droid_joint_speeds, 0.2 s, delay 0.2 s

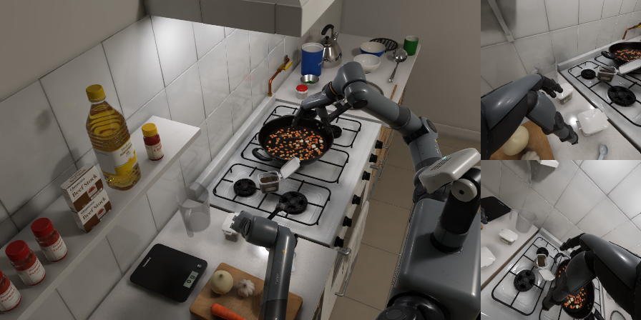R joints 34 82 11 122 84 -101 40, 490 -339 380, 0 0 -100, 100 0 0, 71, tips 17 -13 122, 29 105 124, 6 44 75, -13 40 67. L joints 53 51 -49 123 55 -65 75, 545 -26 183, -12 -47 -87, -98 22 2, 88, tips 17 6 124, 28 -99 125, 6 -99 125, -17 -99 121. Torso joints 695. Camera 159 712 1171, 38 -66 -65, -89 -46 -6

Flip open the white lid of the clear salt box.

[0.00, 0.00, 0.01, 0.01, 0.00, 0.00, 0.01, 0.26, 0.000, 0.000, 0.000, 0.000, 0.000, 0.000, 0.000, 0.000, 0.000, 0.000, 0.000, 0.000, -0.28, -0.17, -0.12, -0.11, -0.22, 0.41, -0.06, 0.09, 0.000, 0.000, 0.000, 0.000, 0.000, 0.000, 0.000, 0.000, 0.000, 0.000, 0.000, 0.000, 0.000]
